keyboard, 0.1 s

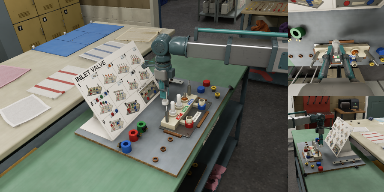R 38 587 916, 0 100 0, 53 0 85, 17. Camera 709, -5 54 84, 100 9 0

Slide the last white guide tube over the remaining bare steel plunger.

> d14 r10 w7 x8
